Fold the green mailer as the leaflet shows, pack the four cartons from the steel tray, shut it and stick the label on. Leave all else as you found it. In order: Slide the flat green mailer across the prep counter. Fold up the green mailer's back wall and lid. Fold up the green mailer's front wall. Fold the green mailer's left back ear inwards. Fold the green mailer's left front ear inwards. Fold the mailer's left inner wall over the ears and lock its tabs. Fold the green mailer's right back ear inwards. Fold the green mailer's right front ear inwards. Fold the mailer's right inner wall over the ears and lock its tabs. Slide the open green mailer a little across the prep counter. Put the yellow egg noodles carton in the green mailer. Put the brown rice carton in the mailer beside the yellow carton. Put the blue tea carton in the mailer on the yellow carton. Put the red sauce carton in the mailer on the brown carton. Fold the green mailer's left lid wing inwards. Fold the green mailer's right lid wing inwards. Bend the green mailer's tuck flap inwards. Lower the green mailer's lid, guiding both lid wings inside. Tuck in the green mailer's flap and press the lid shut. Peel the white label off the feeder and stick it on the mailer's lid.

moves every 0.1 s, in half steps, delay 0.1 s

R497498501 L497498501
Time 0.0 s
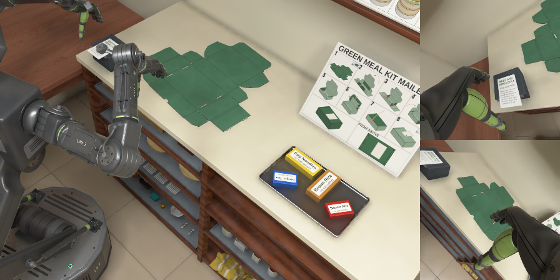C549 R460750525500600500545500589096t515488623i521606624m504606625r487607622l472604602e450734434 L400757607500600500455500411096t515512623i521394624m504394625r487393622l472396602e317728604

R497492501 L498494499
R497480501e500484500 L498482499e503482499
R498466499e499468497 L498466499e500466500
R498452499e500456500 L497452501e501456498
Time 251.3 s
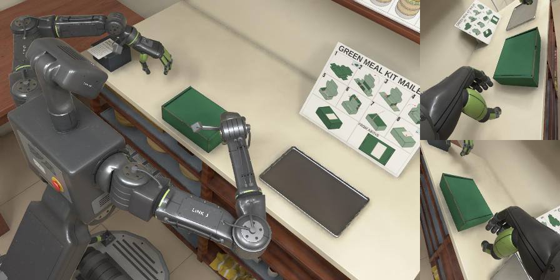C549 R526769485501599515508485598021t515531623i521566625m504568625r488570622l473572609e533738379 L462770565515599501401515505050t515486625i521421625m504421625r488420622l473418609e356732562

R539490439507508499500m500503501 L394484493499470493500
R536490442506508500500 L401486494500472494500
R521494464 L439492494499482499500
L482496498
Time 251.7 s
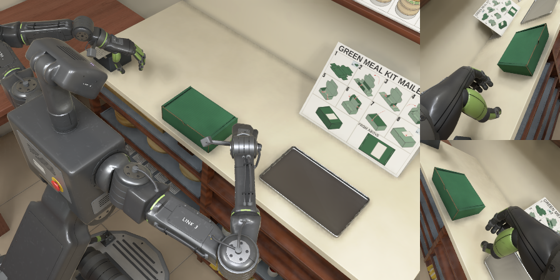C549 R534767472502598520514480597028t515526624i521568626m504569625r488570622l473572609e524734364 L439767564520598505404521482050t515486625i521421625m504421625r488420622l473418609e332732549

R504502502500500500500
hold
L500500500
hold
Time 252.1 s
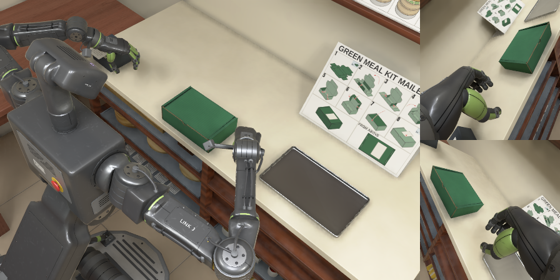C549 R536767471502598521514479597029t515525625i521569626m504569625r488570622l473572609e523733363 L437767564520598505404520480050t515486625i521421625m504421625r488420622l473418609e330732547

Lt500503500i500496501m500498500r500501499
Lt500511501i501488502m501492501r500514494l500506500
Lt500520500i502479500m501482501r501534476l503527493
Lt500522498i502480498m502477500r502536458l506542472
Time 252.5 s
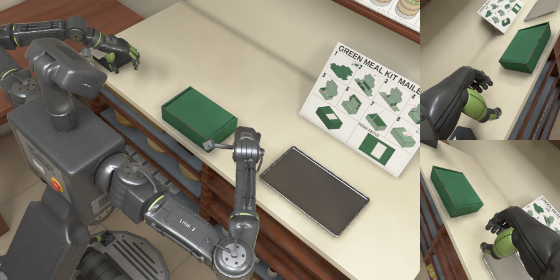C549 R535767471502598521514479597029t515525625i521569626m504569625r488570622l473572609e523733363 L437767564520598505404520480064t515493625i522412627m504416626r487430618l473422609e330732547

Lt500516497i502486497m502482499r504523456l506534456
Lt500508498r502506470l504514463
Ll500501479
Ll500499493
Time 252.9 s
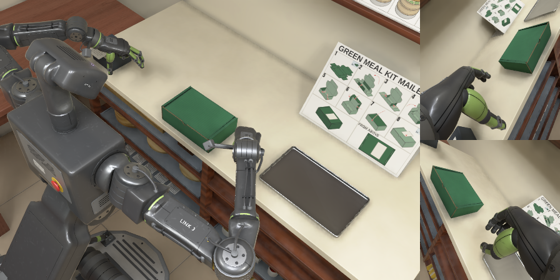C549 R535767471502598521514479597029t515525625i521569626m504569625r488570622l473572609e523733363 L437767564520598505404520480096t515511623i524395624m506395626r490460571l479463568e330732547

Lr500500498l501499496
hold
hold
B496504500
B490511500
